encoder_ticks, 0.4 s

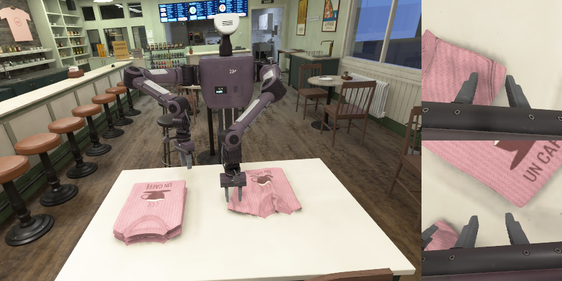R joints 104 49 -121 115 -64 -7 22, 448 -206 182, 14 1 -99, -74 -66 -11, 43. L joints 86 -2 -128 60 -53 9 -18, 553 11 63, 9 1 -100, 6 -100 0, 44. Torso joints 832. Base. Camera 1416 6 752, -90 -8 -42, -6 100 -7
3230,2603,674,3357,1322,1966,2296,43,3030,2026,594,2730,1446,2155,1841,44,832,0,0,2048

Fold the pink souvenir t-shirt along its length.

3232,2611,670,3349,1325,1972,2262,43,2984,1998,576,2661,1465,2162,1823,44,832,0,0,2048
